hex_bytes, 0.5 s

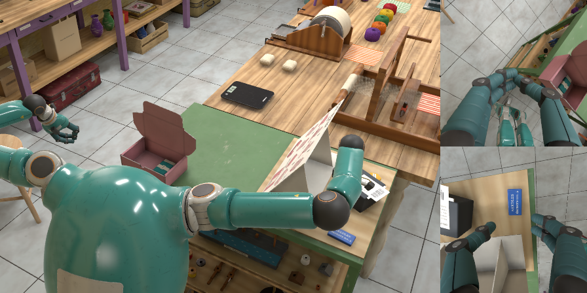R 415 1052 1004, 9 100 -2, -56 3 -83, 60, tips 0 -39 145, 12 37 147, -12 38 147. L -528 1057 1327, 25 88 39, 93 -33 14, 0, tips 0 7 145, 12 -2 146, -12 -2 146. Base. Camera 2057, 1 63 77, 100 -2 0

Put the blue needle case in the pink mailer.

85F80889A7A27EB844868800800800800800800800800800800800800800800800FFF800800800800800800800800800800800800
